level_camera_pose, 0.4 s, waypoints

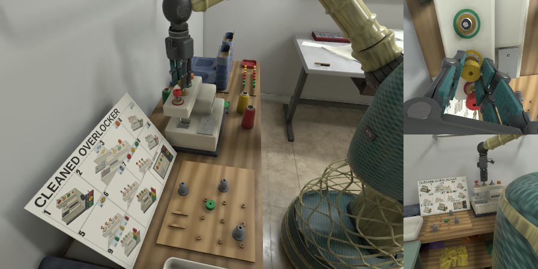R -74 371 719, 0 100 0, 83 0 -55, 26. Base. Camera 617, 0 66 75, 100 0 0
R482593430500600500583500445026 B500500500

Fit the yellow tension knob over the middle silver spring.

R482593430500600500582500442036
